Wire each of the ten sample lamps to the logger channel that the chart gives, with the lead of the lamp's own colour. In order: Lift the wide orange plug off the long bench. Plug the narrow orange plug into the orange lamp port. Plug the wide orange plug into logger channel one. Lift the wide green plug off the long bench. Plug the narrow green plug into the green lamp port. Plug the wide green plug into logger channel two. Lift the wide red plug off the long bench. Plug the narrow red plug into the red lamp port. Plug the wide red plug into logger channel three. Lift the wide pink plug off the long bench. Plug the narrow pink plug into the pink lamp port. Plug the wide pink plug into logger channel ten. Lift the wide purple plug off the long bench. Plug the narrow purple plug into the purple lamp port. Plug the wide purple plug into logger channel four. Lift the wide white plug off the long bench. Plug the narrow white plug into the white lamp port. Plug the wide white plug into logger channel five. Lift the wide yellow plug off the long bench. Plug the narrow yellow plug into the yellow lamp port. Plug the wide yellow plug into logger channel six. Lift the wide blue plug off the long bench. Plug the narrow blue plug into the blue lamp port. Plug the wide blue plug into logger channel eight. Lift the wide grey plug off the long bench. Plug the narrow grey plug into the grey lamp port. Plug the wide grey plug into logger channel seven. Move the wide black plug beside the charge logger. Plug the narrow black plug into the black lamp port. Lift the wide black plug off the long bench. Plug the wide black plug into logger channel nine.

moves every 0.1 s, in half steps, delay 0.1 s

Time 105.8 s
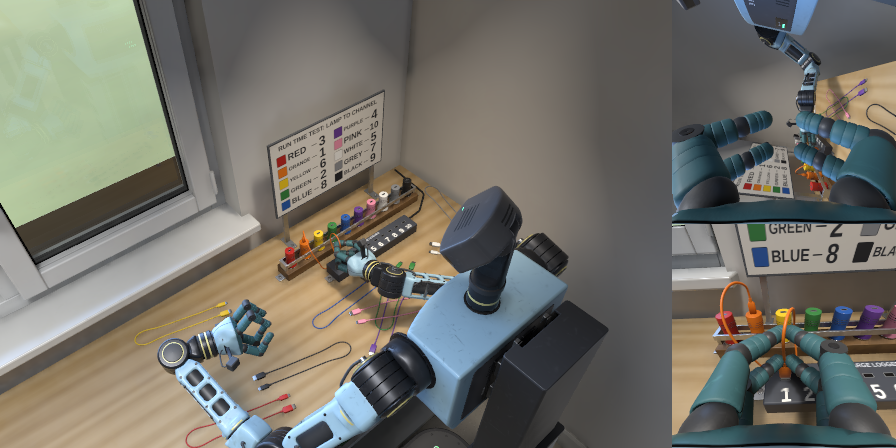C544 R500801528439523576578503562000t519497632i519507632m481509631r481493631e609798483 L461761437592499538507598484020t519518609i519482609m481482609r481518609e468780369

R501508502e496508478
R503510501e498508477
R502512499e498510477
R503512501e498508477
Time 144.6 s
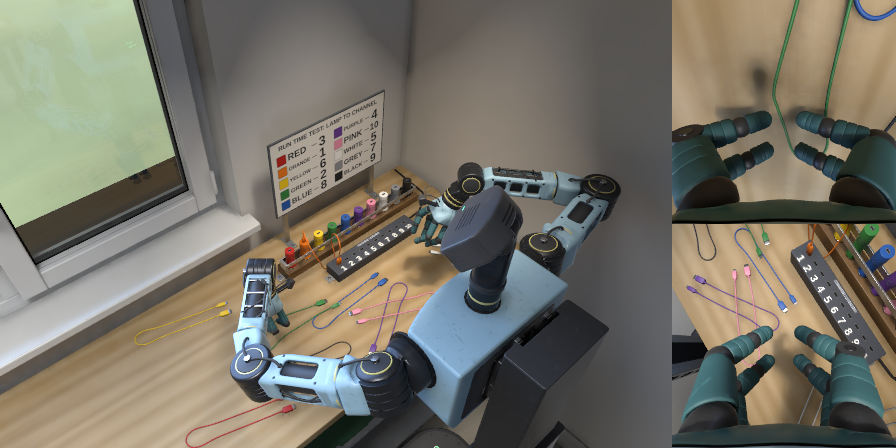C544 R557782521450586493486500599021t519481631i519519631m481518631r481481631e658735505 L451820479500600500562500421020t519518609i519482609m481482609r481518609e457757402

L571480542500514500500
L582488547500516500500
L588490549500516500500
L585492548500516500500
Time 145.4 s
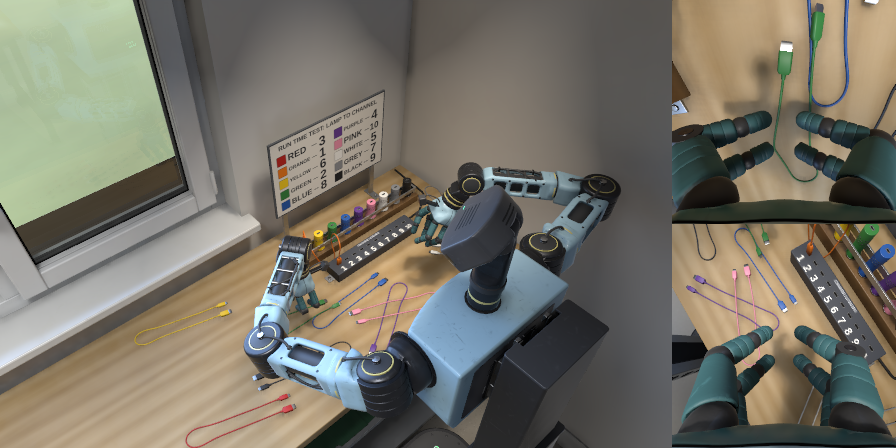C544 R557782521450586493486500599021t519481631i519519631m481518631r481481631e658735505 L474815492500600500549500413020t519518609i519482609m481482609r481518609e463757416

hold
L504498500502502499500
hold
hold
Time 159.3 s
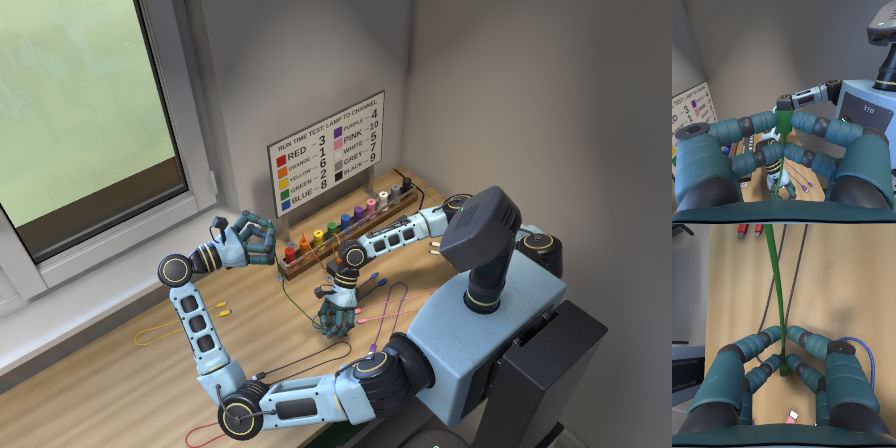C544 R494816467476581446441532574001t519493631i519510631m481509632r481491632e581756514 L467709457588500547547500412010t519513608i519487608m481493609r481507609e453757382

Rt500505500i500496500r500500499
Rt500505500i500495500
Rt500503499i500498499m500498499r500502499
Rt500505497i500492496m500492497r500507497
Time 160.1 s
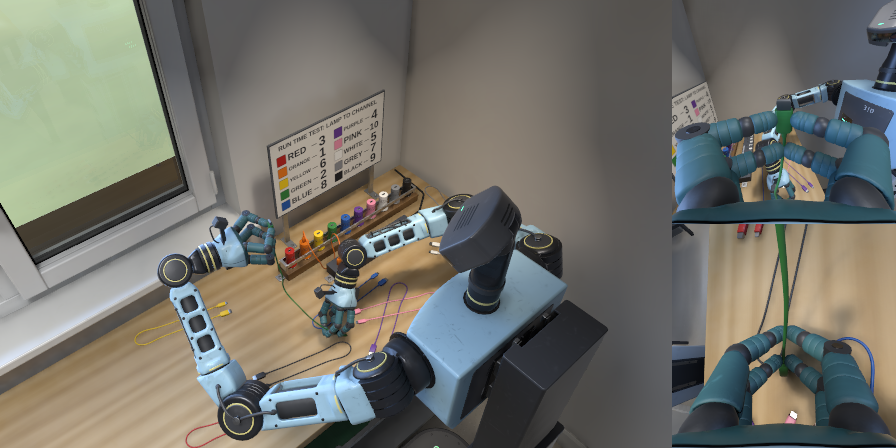C544 R494816467476581447441531574000t519497631i519508631m481508631r481491631e581756514 L467709457588500547547500412010t519513608i519487608m481493609r481507609e453757382

hold
Rt500502498i500494497m500494497r500505497
Rt500494499i500501499m500501499r500499499
Rt500489500i500506500m500506500r500495500
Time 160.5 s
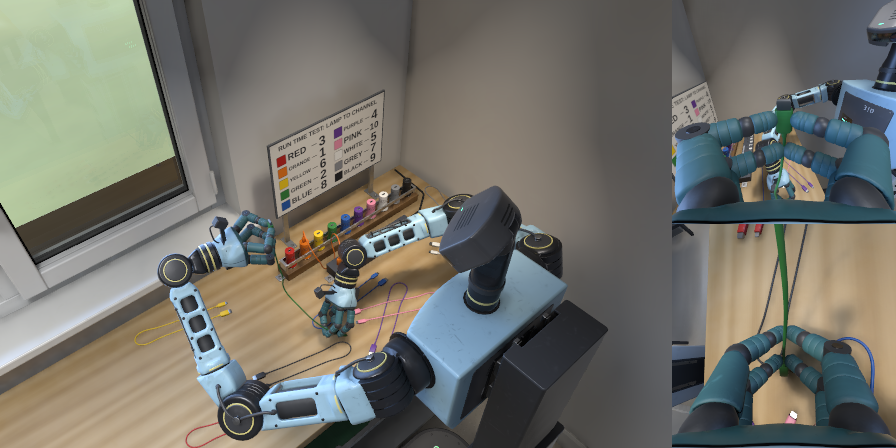C544 R494816467476581447441531574000t519497631i519508631m481508631r481491631e581756514 L467709457588500547547500412010t519513608i519487608m481493609r481507609e453757382

Rm500507500r500494500
hold
Rm500503500
Rr500499500
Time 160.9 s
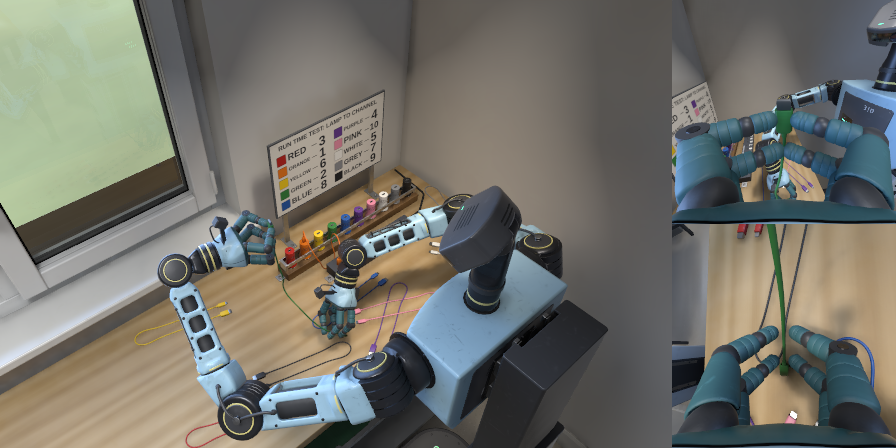C544 R494816467476581447441531574011t519486631i519513631m481514631r481486631e581756514 L467709457588500547547500412010t519513608i519487608m481493609r481507609e453757382

hold
hold
hold
hold
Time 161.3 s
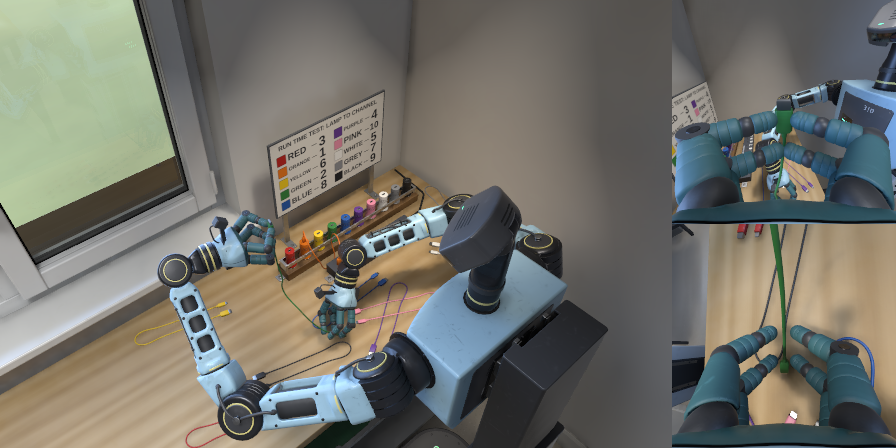C544 R494816467476581447441531574012t519486631i519514632m481515631r481485631e581756514 L467709457588500547547500412010t519513608i519487608m481493609r481507609e453757382

hold
R499498498505504502500
R497498495509506500500t500505500i500494500m500495500r500504500
R497498495509506500500
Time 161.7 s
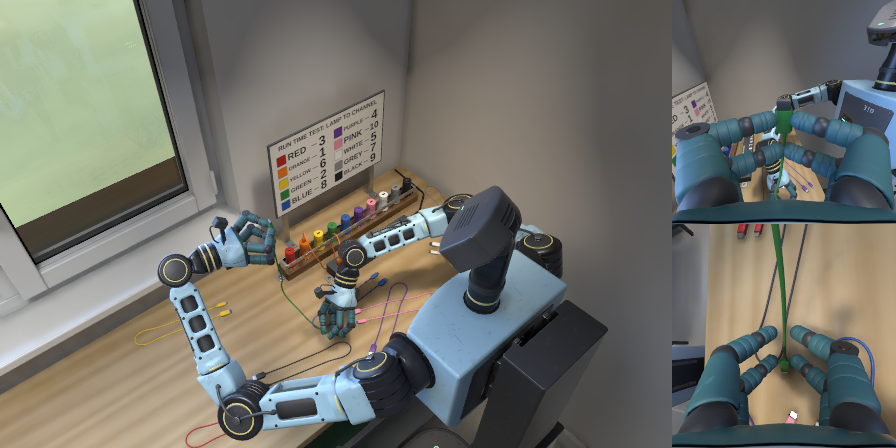C544 R494816467475581447441531575012t519486631i519514632m481515631r481485631e581756514 L467709457588500547547500412010t519513608i519487608m481493609r481507609e453757382

R500498496t500505500i500494500r500504500
Rt500505500i500494499m500495500r500504500
Rt500505500i500495499m500495500r500504500
Rt500505500i500496500m500495500r500504500
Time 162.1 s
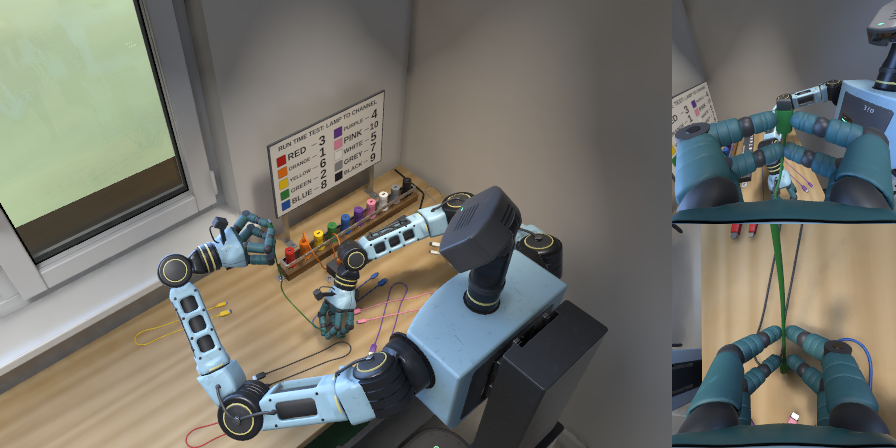C544 R493816467474583451443528577001t519491631i519508631m481510631r481489631e580755514 L467709457588500547547500412010t519513608i519487608m481493609r481507609e453757382

Rt500506500i500495500m500499500r500502500
Rt500507500i500494500r500499500
Rt500503499i500496498m500497499r500503499
Rt500508496i500488495m500489496r500510497
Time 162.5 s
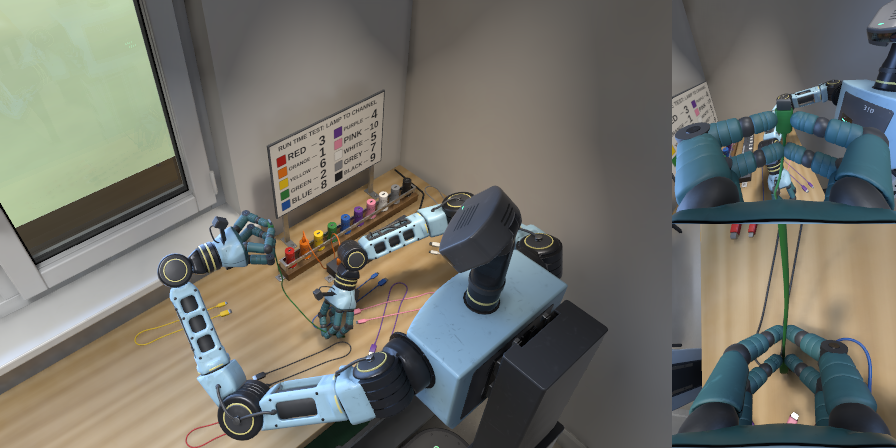C544 R493816467474583451443528577000t519495633i519507633m481508632r481490632e580755514 L467709457588500547547500412010t519513608i519487608m481493609r481507609e453757382

Rt500509495i500486494m500488496r500512496
Ri500487494
hold
hold
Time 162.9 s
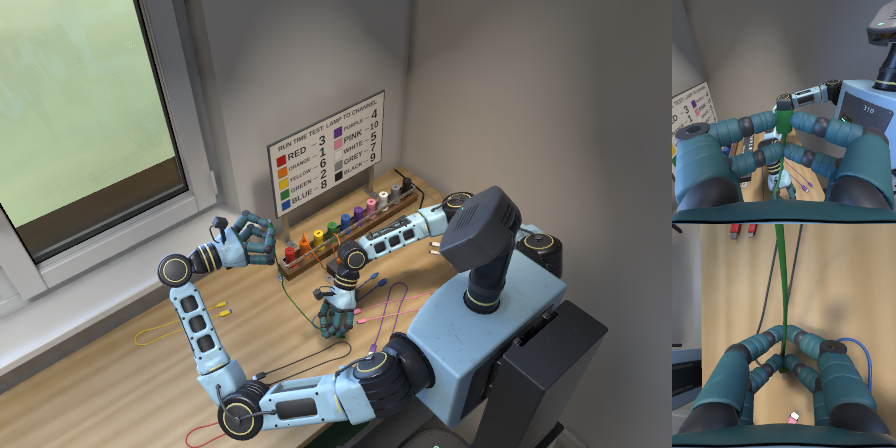C544 R493816467474583451443528577000t519495632i519507633m481506632r481492631e580755514 L467709457588500547547500412010t519513608i519487608m481493609r481507609e453757382

hold
Rt500508496
Rt500503497i500493496m500495497r500505497
Rt500493499i500504498m500505499r500496499
Rt500487499i500511499m500511499r500490500
Rt500487499i500512499m500513499r500489500
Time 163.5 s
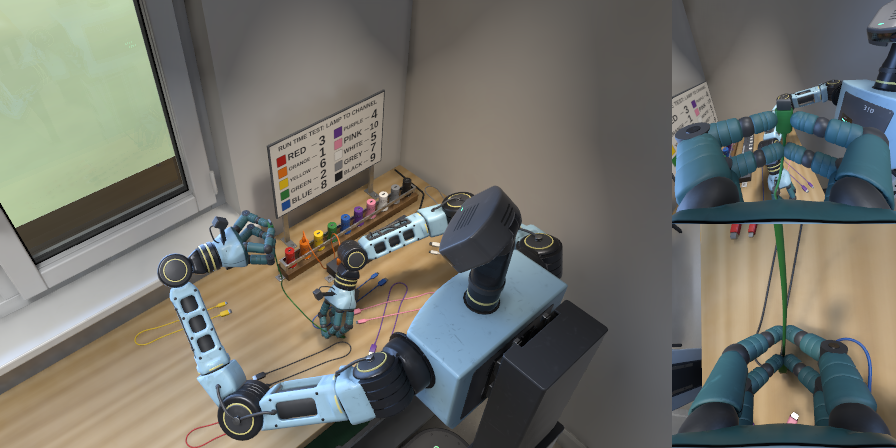C544 R493816467474583451443528577000t518494631i519507632m481507631r481492631e580755514 L467709457588500547547500412010t519513608i519487608m481493609r481507609e453757382

Rt500492500m500510500
Ri500505500m500505500
hold
hold
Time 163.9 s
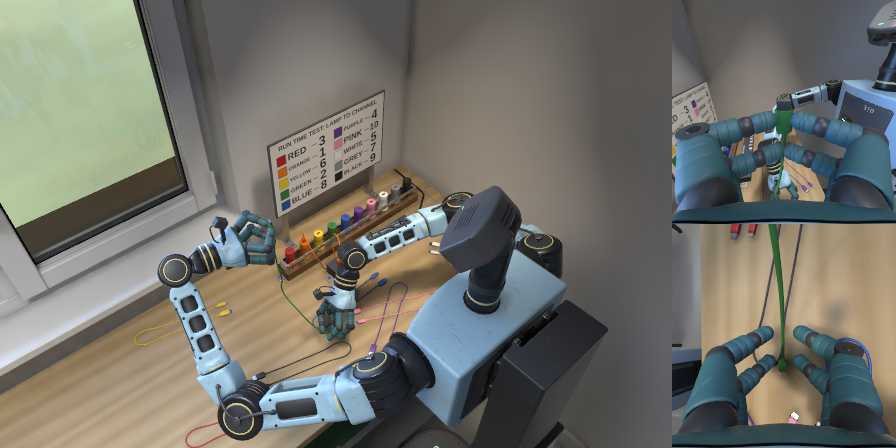C544 R493816467474583451443528577020t518482631i519518631m481518631r481482631e580755514 L467709457588500547547500412010t519513608i519487608m481493609r481507609e453757382

hold
hold
R504492505
R507482510
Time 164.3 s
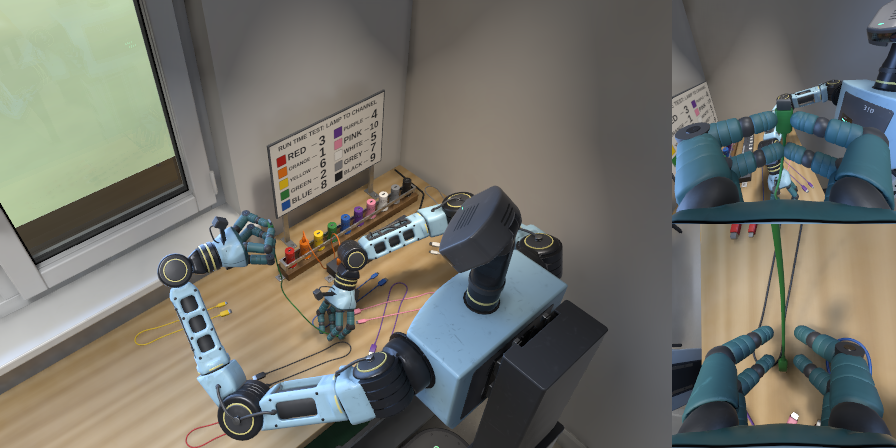C544 R493816467474583451443528577020t518482631i519518631m481519631r481481631e580755514 L467709457588500547547500412010t519513608i519487608m481493609r481507609e453757382

R513468518e510478513
R516458524
R517458523
R514464520
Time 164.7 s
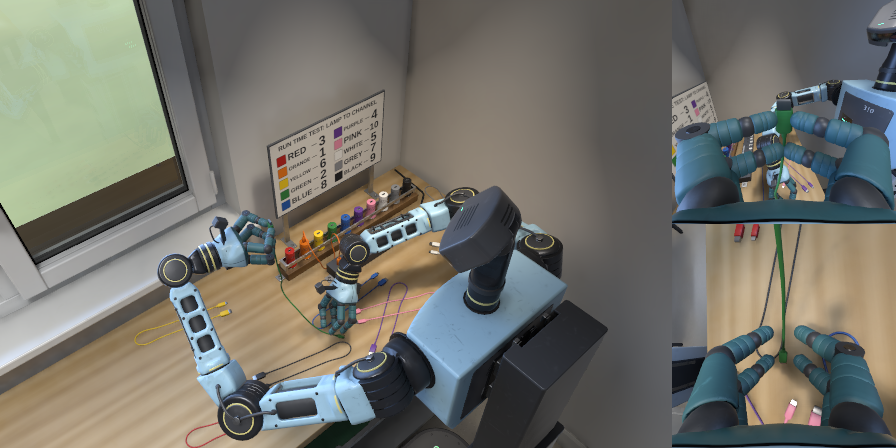C544 R495811470474583451443528578020t518482631i519518631m481519631r481481631e582752516 L467709457588500547547500412010t519513608i519487608m481493609r481507609e453757382

R510476511
hold
hold
R503498501
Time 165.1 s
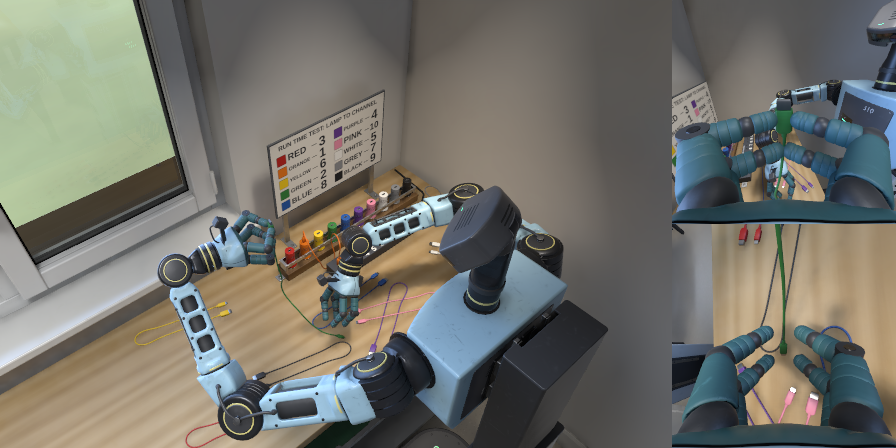C544 R496808472474583451443528577020t518482631i519518631m481519631r481481631e584750517 L467709457588500547547500412010t519513608i519487608m481493609r481507609e453757382

hold
hold
R518500505503502505500
R536500512504506514500
R570500527508512525500
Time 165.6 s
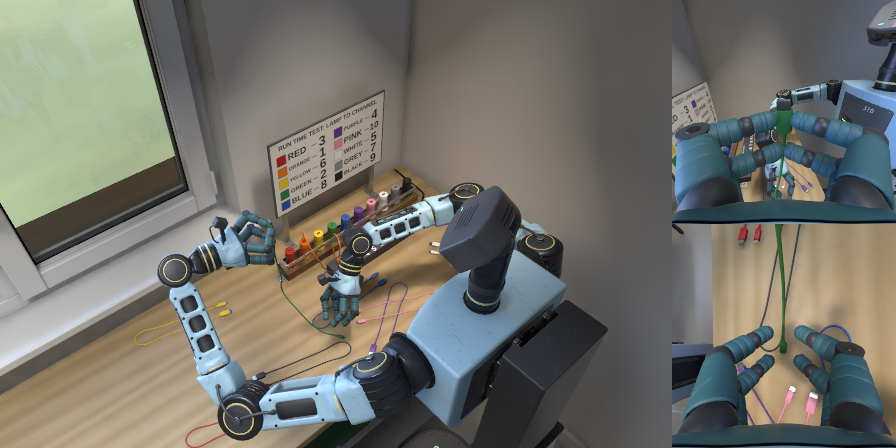C544 R497808472473583452443527578020t518482631i519518631m481519631r481481631e584750518 L467709457588500547547500412010t519513608i519487608m481493609r481507609e453757382

R601498536509518538500
R624498543511520546500
R631498542511520548500
R610498532508516540500
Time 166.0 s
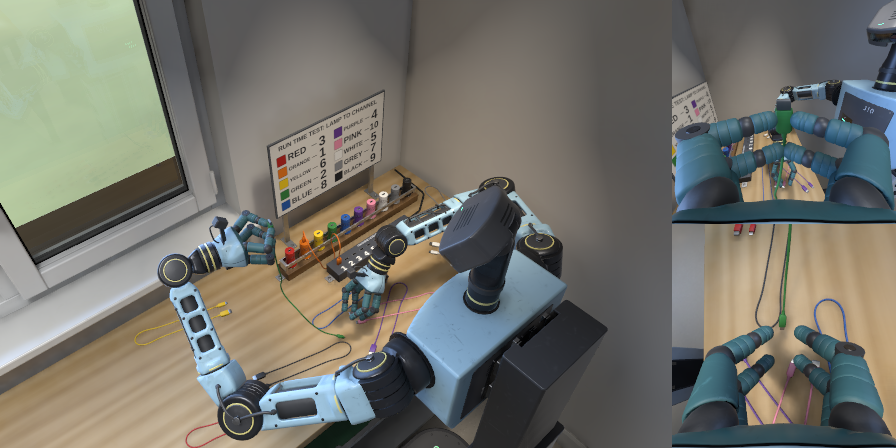C544 R511808478453578460447511584020t518482631i519518631m481519631r481481631e605750523 L467709457588500547547500412010t519513608i519487608m481493609r481507609e453757382

R583498521505512529500e620490483
R547498511503508516500
hold
hold
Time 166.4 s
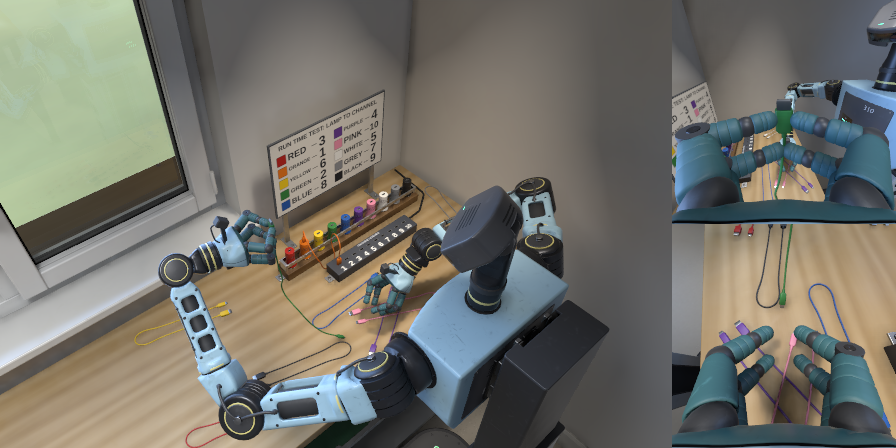C544 R523807482438571466453500588020t518482631i519518631m481519631r481481631e628749521 L467709457588500547547500412010t519513608i519487608m481493609r481507609e453757382

hold
hold
hold
R494500496498498496500
R482500491498496492500
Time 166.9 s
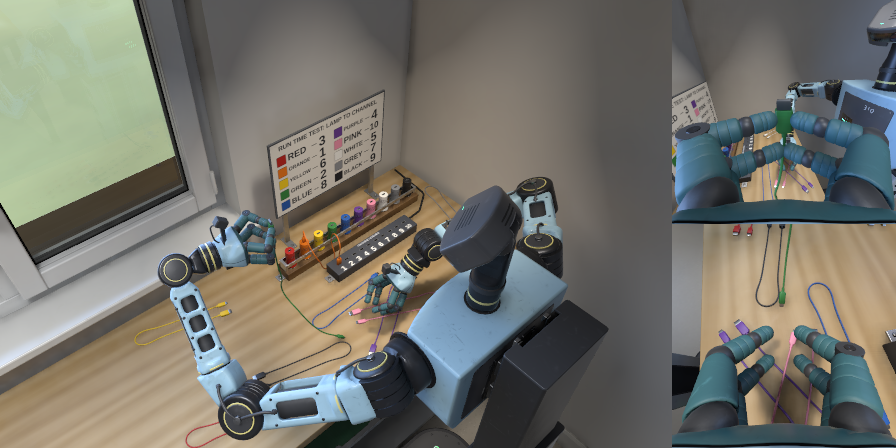C544 R524807482438571467453500588020t518482631i519518631m481519631r481481631e629748520 L467709457588500547547500412010t519513608i519487608m481493609r481507609e453757382

R460502481497494484500
R442504475496494478500
R426506469495492471500
R417506464495490467500
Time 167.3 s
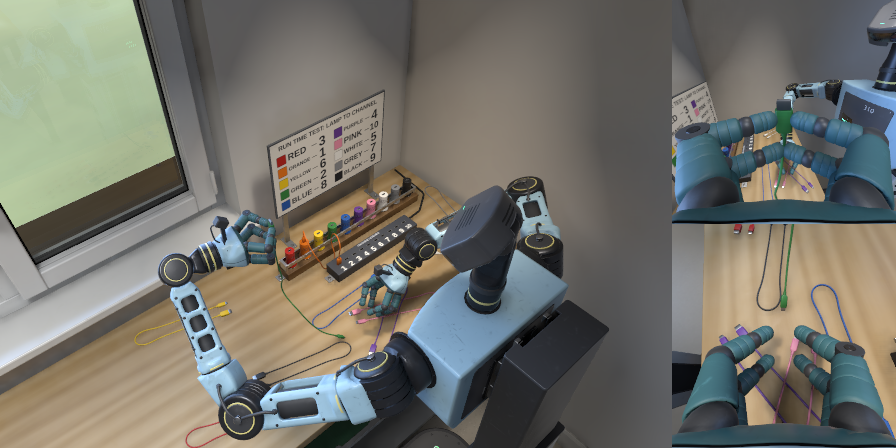C544 R519808480444574464451505587020t518482631i519518631m481519631r481481631e621749522 L467709457588500547547500412010t519513608i519487608m481493609r481507609e453757382

R413506461494490465500
R412504460494490465500
R417506460495490467500
R424510461494492469500e375502460
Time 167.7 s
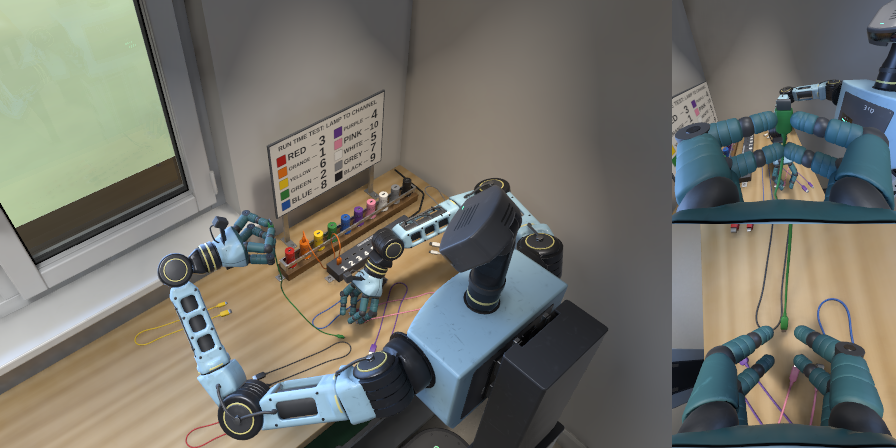C544 R506809475460582459448517584020t518482631i519518631m481519631r481481631e599750522 L467709457588500547547500412010t519513608i519487608m481493609r481507609e453757382

R441518464496494478500e402506460
R459524469498496486500e428508465
R475528474
R486528480
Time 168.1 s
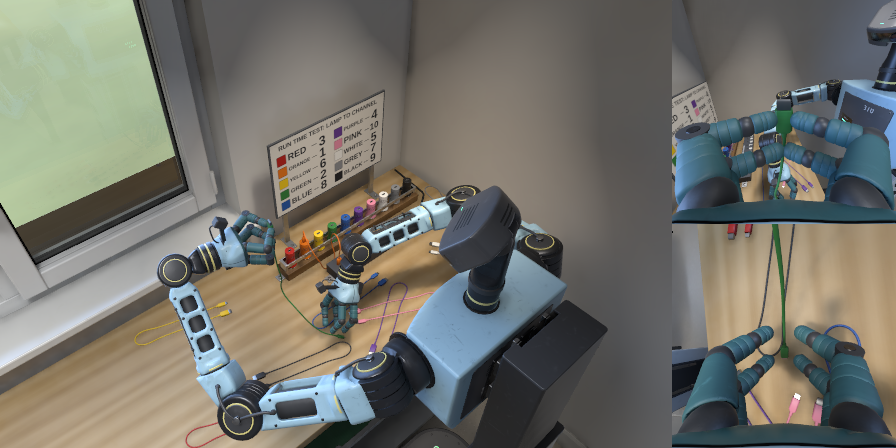C544 R495812469475585455448528581020t518482631i519518631m481519631r481481631e581751516 L467709457588500547547500412010t519513608i519487608m481493609r481507609e453757382

R494522487
R498516492
R500508496
hold
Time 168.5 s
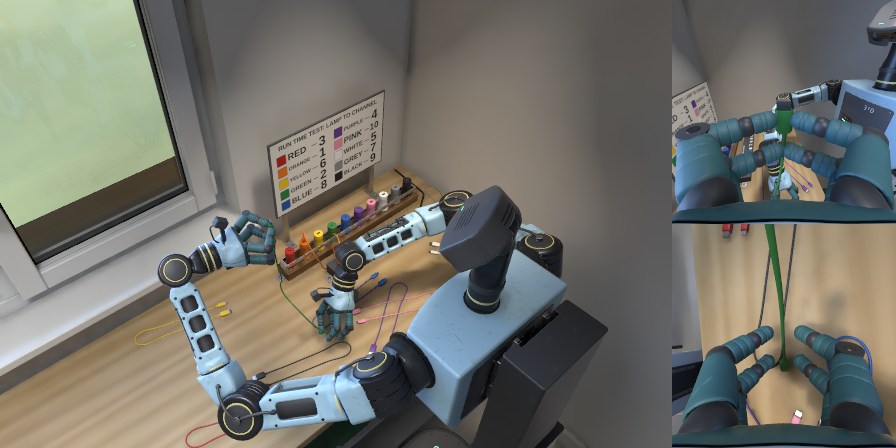C544 R493816466476586454448528580020t518482631i519518631m481519631r481481631e578753514 L467709457588500547547500412010t519513608i519487608m481493609r481507609e453757382

hold
hold
R502496499498502505500
R499494498496504511500t500505500i500495500m500496500r500505500
hold
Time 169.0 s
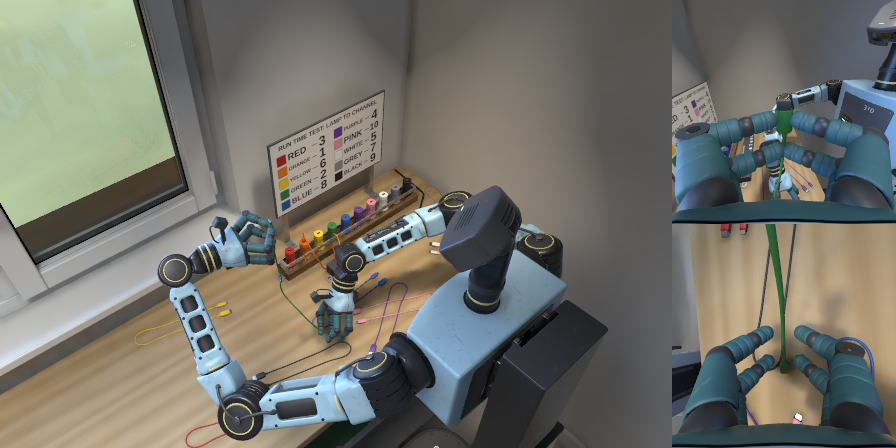C544 R493816466475586455448528581020t518482631i519518631m481519631r481481631e578753514 L467709457588500547547500412010t519513608i519487608m481493609r481507609e453757382

Rt500505500i500495500m500496500r500505500
Rt500505500i500495500m500496500r500505500
Rt500505500i500495500m500496500r500505500
Rt500505500i500495500m500496500r500505500
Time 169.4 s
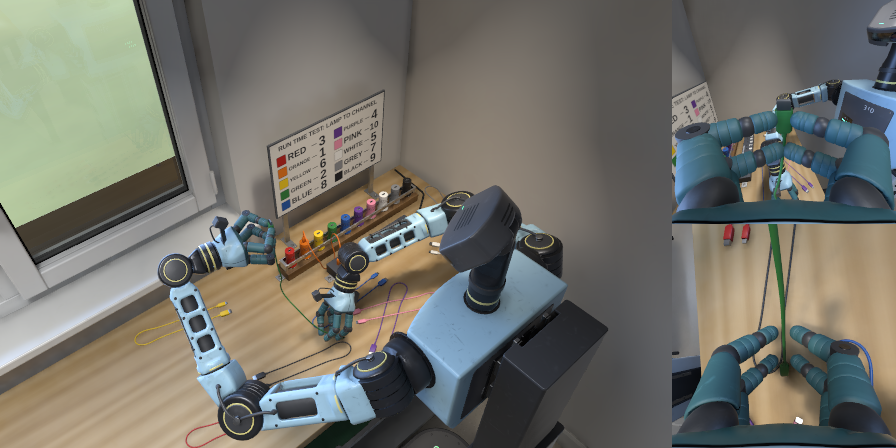C544 R492816466471584454448527581010t518487631i519513631m481515631r481486631e580754514 L467709457588500547547500412010t519513608i519487608m481493609r481507609e453757382

R503498501t500505500i500495500m500496500r500505500
Rt500505500i500495500m500496500r500505500
Rt500504500i500495500m500496500r500505500
Rt500506500i500495500m500495500r500505500
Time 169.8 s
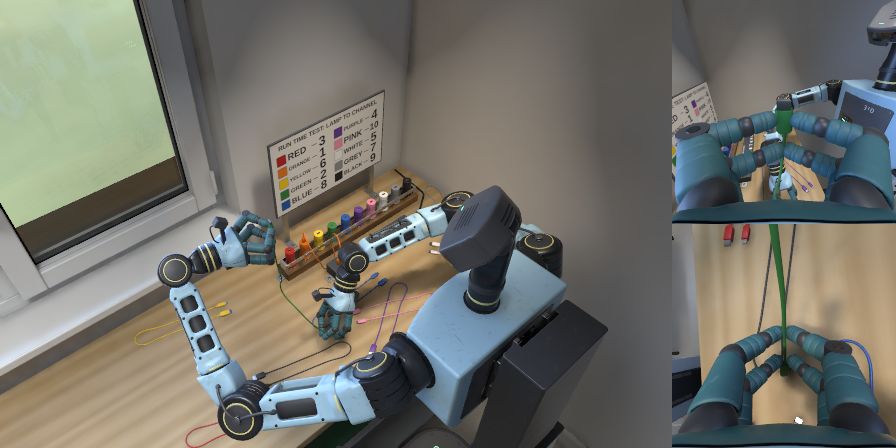C544 R492816466471584454448527581000t518493631i519508631m481510631r481492631e580754514 L467709457588500547547500412010t519513608i519487608m481493609r481507609e453757382

Ri500494500m500497500r500501500
Rt500506499i500493499m500500499r500500499
Rt500506497i500491496m500492497r500509497
Rt500510495i500485493m500487495r500515494
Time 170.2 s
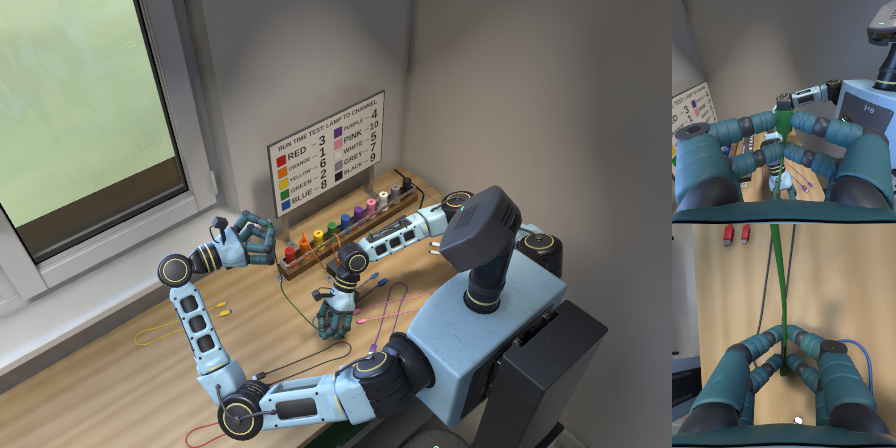C544 R492816466471584454448527581000t518495633i519508633m481510632r481492632e580754514 L467709457588500547547500412010t519513608i519487608m481493609r481507609e453757382

Rt500513493i500480489m500481492r500520491
Rt500514493i500479489m500480491r500520490
Rt500510495i500484492m500485493r500515493
R502498499
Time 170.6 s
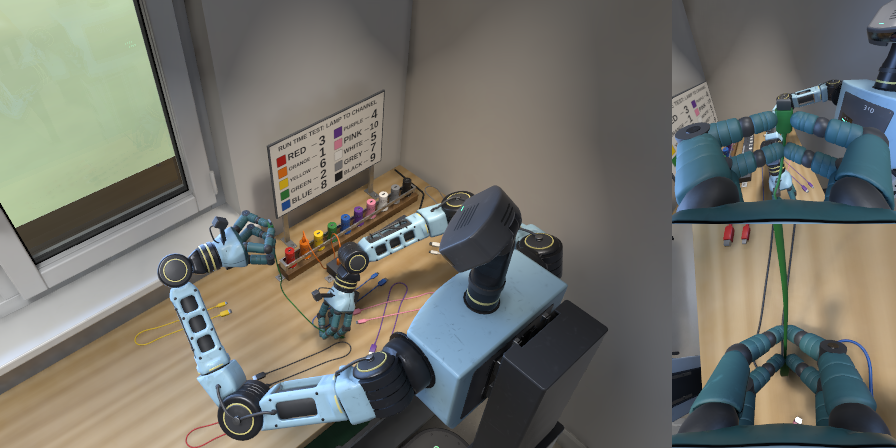C544 R492816466471584454448527581000t518496632i519507633m481509632r481493632e580754514 L467709457588500547547500412010t519513608i519487608m481493609r481507609e453757382

R501488502
R499472503t500511495i500483492m500484493r500516493 L503498501
R497444508i500483491r500516492 L499500512500494500500
R493418512r500517492 L493504528500486500500
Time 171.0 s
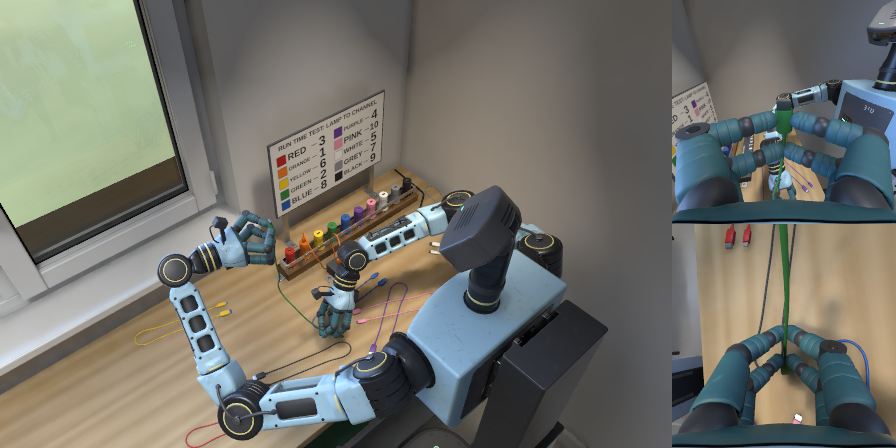C544 R492814466471584454448527581000t518496632i519507633m481509632r481493632e580753514 L467709457588500547547500412010t519513608i519487608m481493609r481507609e453757382

R491398518t500511494i500482491m500483492e499452512 L484508554500470500500
R491390522499504503500t500512494m500482492r500518491e502448513 L473514579501456502500
R496396537502514510500t500513493i500480489m500481490r500519490 L466516600501444502500
R503412558508526516500 L460520612501438502500
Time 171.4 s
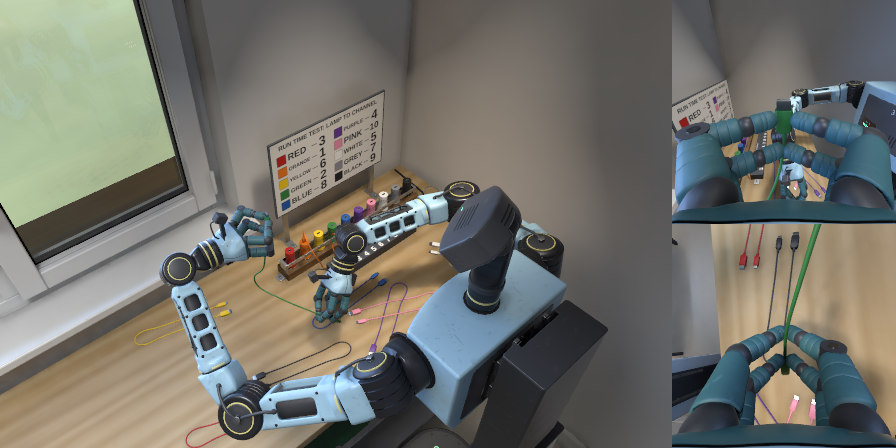C544 R490799469470584454449526582000t518496632i519507633m481509632r481493632e580747516 L464711466580500560560500420010t519513608i519487608m481493609r481507609e453758383

R514434586515544526500 L457520615500436500500
R524450606518558533500 L458520617500434500500
R529460617521568541500 L457518615500434500500
R532464620521570543500 L460518607501436502500
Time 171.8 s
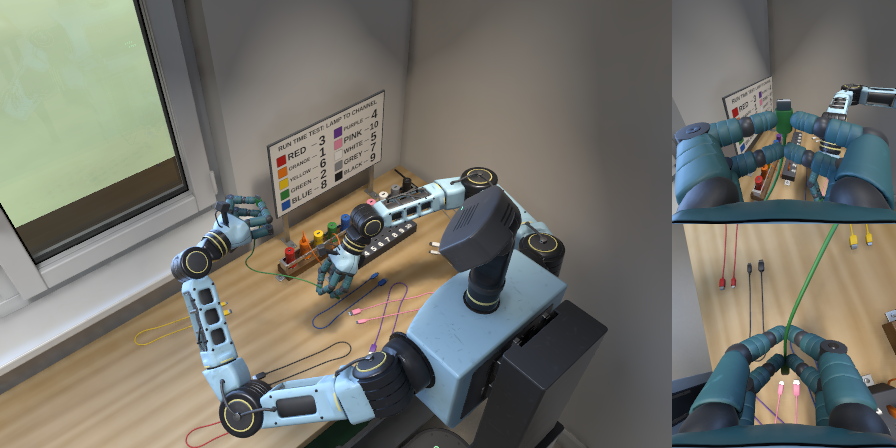C544 R491788483449581471467513593000t518497632i519507633m481509632r481493632e590740521 L456714485556500583583500444010t519513608i519487608m481494609r481507609e454759384

R532466620521572545500 L466514587501448502500
R532468620521572543500 L474510563501460502500
R530470619521572545500 L486504535
R528470620523574544500 L494502516502486499500
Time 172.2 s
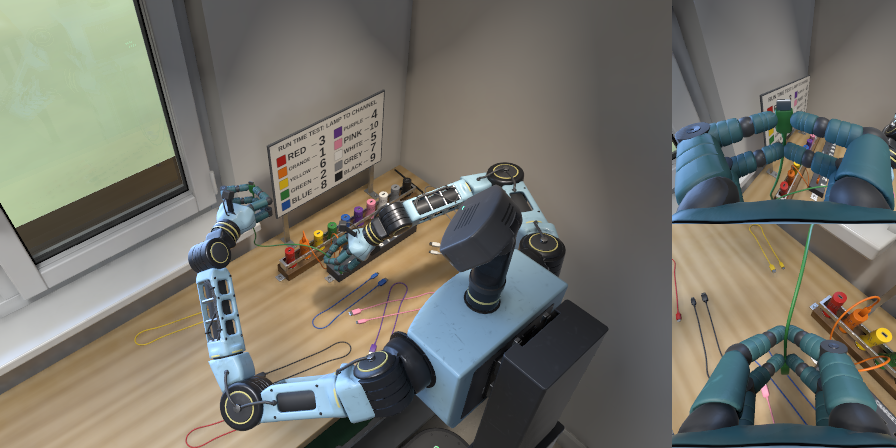C544 R496783503427568504504498600000t518497632i519507633m481509632r481493632e607739524 L451717499533500595595500467010t519513608i519487608m481494609r481507609e454758386

R528470620523574544500 L500500504
R527468618524574546500e525566488
R527470618524576546500e510586480 Le497494499
R527472618523574544500e495602471
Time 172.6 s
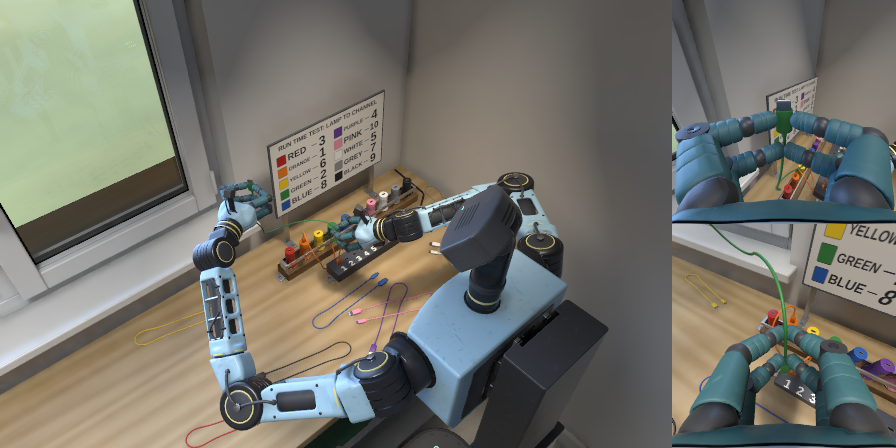C544 R500778522422547541543492590000t518497632i519507633m481509632r481493632e615746523 L450717501529500596596500471010t519513608i519487608m481494609r481507609e454758386

R519482615521570541500e479606466
R507494609518560533500e469600462
R487512599514544524500e457588461
R469528588e453576461
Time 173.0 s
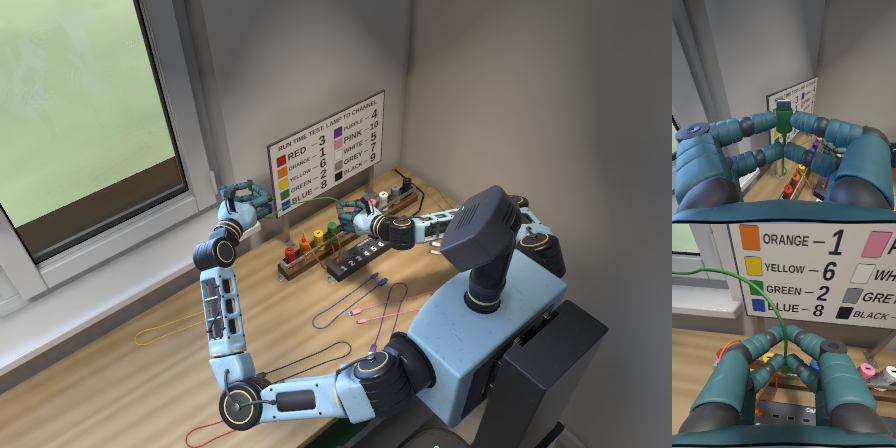C544 R502774541434526570572496569000t518497632i519507633m481509632r481493632e614761519 L450717501528500596596500472010t519513608i519487608m481494609r481507609e454757386

R461542572505514506500e453564462
R464548555e460554466
R474544534e470542470
R487536519e482534475
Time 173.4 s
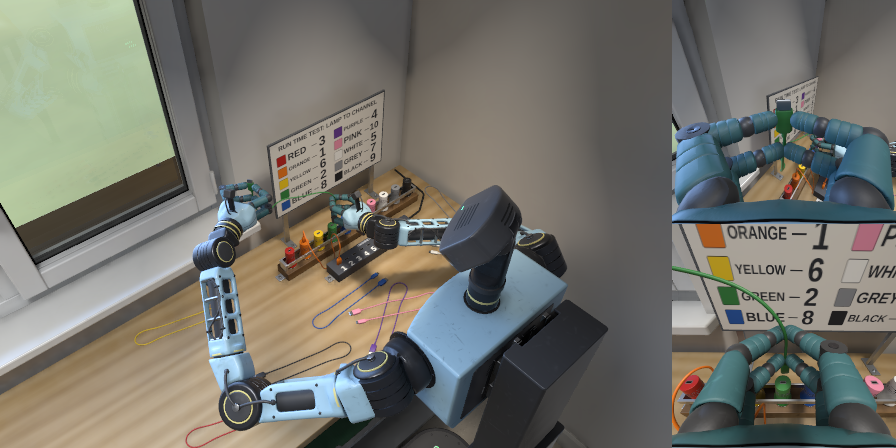C544 R496779553439521576578497563000t518497632i519507633m481509632r481493632e607772514 L450717501528500596596500472010t519513608i519487608m481494609r481507609e454757386

Rt500512494i500481490m500482491
Rt500508496i500487494m500489495r500512494
Rr500512495
hold
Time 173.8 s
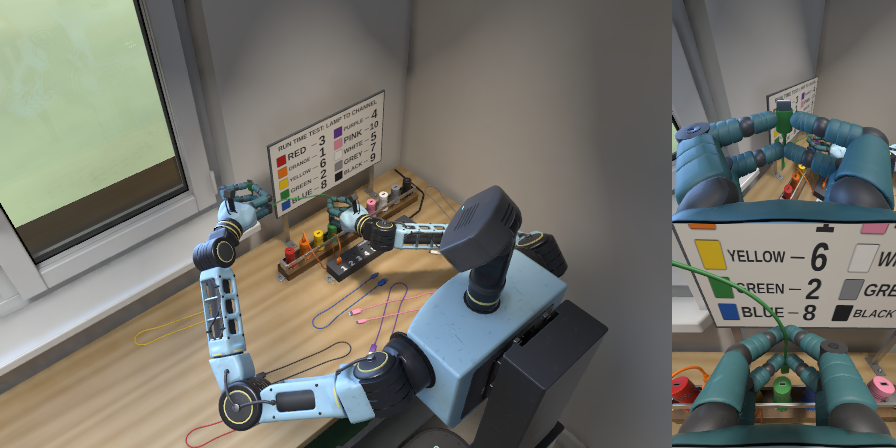C544 R495783554439521577578497562000t518496632i519507633m481509632r481493632e605776511 L450717501528500596596500472010t519513608i519487608m481494609r481507609e454757386

Rm500488495r500513494
R502500499t500509496i500485493m500486494r500514493
Rt500510495i500484492m500485493r500515492
Rt500511495i500482492m500484493r500517492
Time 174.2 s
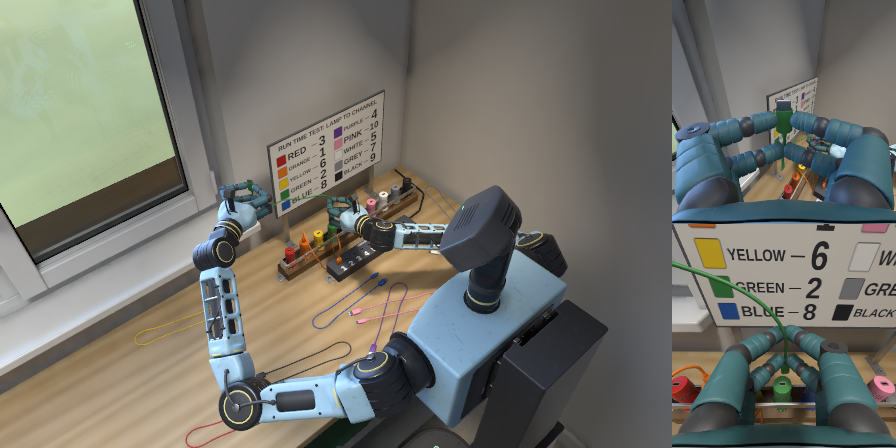C544 R495783554439521577578497562000t518496632i519507633m481509632r481493632e605776511 L450717501529500596596500471010t519513608i519487608m481494609r481507609e454757386

Rt500512494i500481491m500482492r500518491
Rt500511495i500483492m500484493r500516492
Rt500508496i500487494m500488495r500512494
Rm500489495r500512495
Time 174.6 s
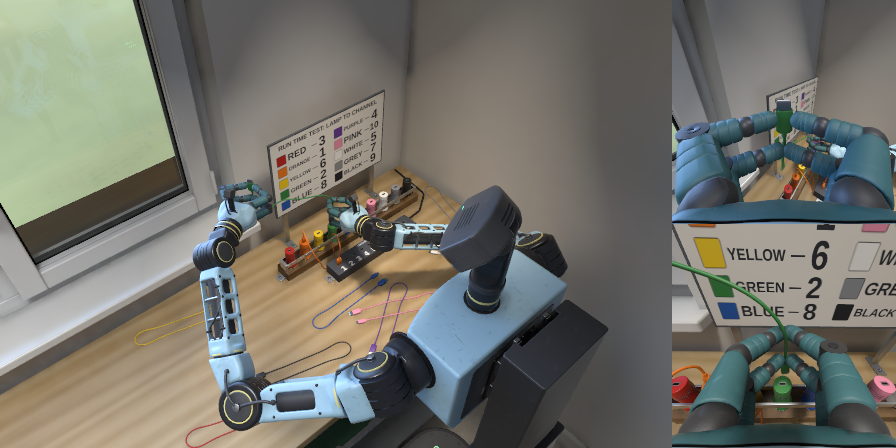C544 R495783554439521577578497562000t518496632i519507633m481509632r481493632e605776511 L450717501529500596596500471010t519513608i519487608m481494609r481507609e454757386

hold
Rm500488495r500513494
Rt500510496i500485493m500486494r500514493
Rt500510495i500484492m500485493r500515492
Rt500511495i500483492m500484493r500516492
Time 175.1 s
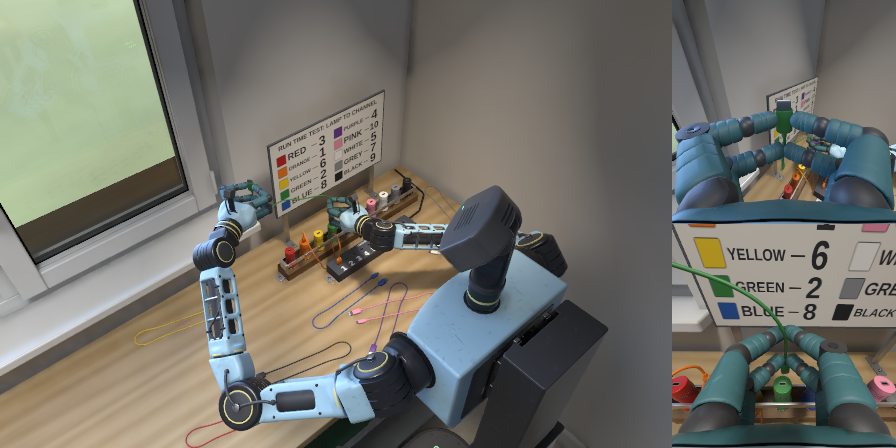C544 R495783554439521577578497562000t518496632i519507633m481510632r481493632e605776511 L450717501529500596596500471010t519513608i519487608m481494609r481507609e454757386

Rt500510495i500484492m500485493r500515493
Rt500508496i500487494m500488495r500512494
hold
hold
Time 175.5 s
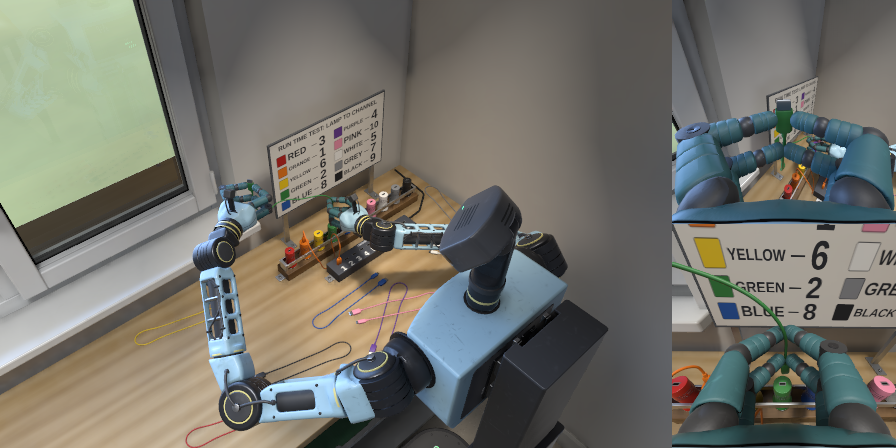C544 R495783554439521577578497562000t518496632i519507633m481510632r481493632e605776511 L450717501529500596596500471010t519513608i519487608m481494609r481507609e454757386

Rt500509496i500486493r500513494
Rt500510496i500485493m500486494r500514494
Rt500511495i500484492m500485493r500516493
Ri500482491m500483492r500517491
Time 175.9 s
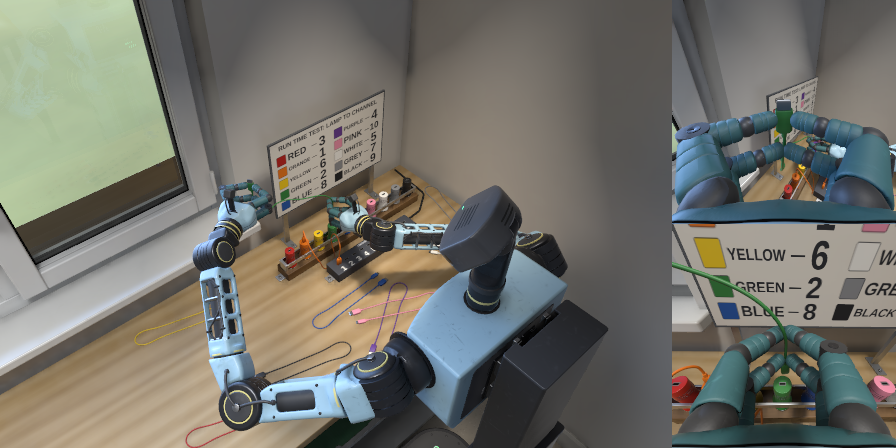C544 R495783554439521577578497562000t518496632i519507633m481510632r481493632e605776511 L450717501529500596596500471010t519513608i519487608m481494609r481507609e454757386

Rr500516492
Rt500509496i500486494m500487495r500513494
Rt500508496i500488494m500488495r500511494
hold
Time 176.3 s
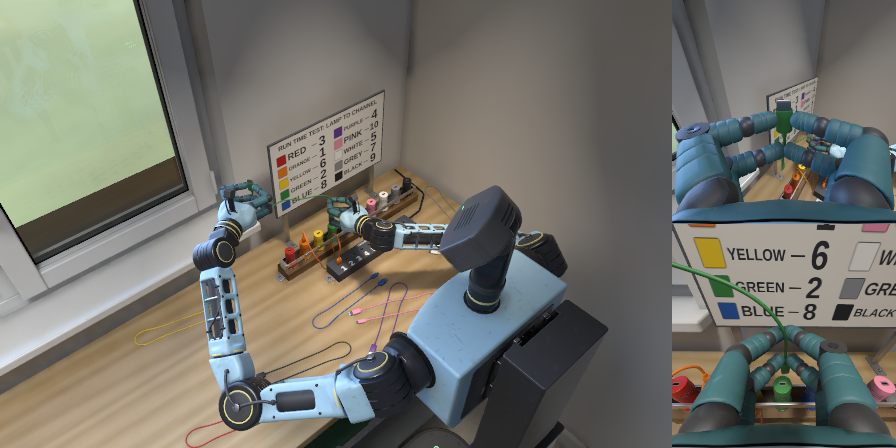C544 R495783554439521577578497562000t518496632i519507633m481510632r481493632e605776511 L450717501529500596596500471010t519513608i519487608m481494609r481507609e454757386

Ri500487494
Rt500509496i500486493m500487494r500513494
Ri500484493m500486494r500515494
Rt500510495i500483492m500485493r500516493
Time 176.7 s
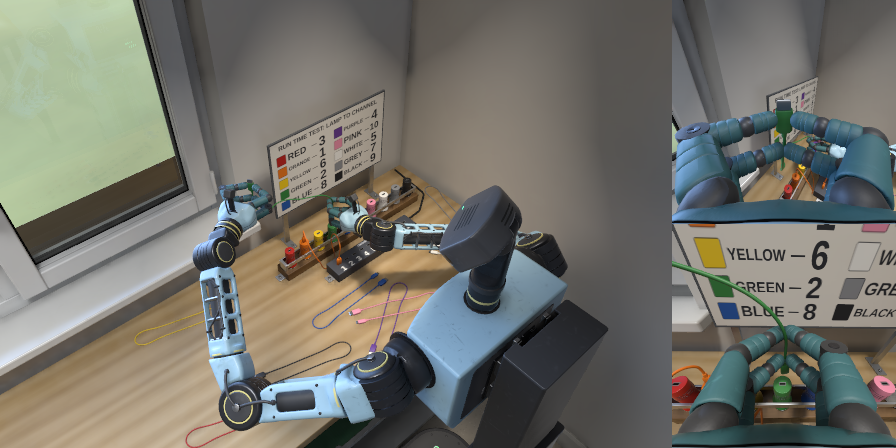C544 R495783554439521577578497562000t518496632i519507633m481509632r481493632e605776511 L450717501529500596596500471010t519513608i519487608m481494609r481507609e454757386

Rt500511495
Rt500509496i500486493m500487494r500513494
Rt500508496i500487494m500488495r500512494
hold
hold
